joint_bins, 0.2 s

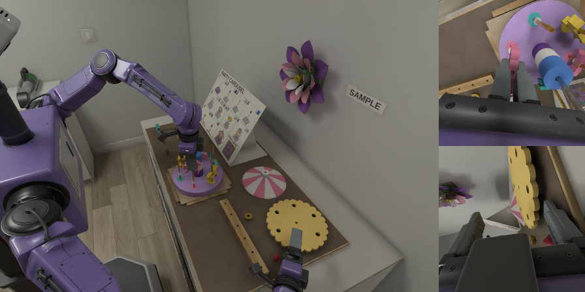R joints 78 68 71 61 37 -59 -13, 643 -440 69, 73 66 -18, -13 -12 -98, 94. L joints 123 -2 62 78 -25 -88 57, 479 -74 157, 0 0 -100, 56 83 0, 11. Torso joints 741. Camera 280 -686 755, 35 70 -63, 89 -45 -1

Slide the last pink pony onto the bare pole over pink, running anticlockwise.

128 128 128 128 128 128 128 255 117 127 126 131 114 138 129 0 128
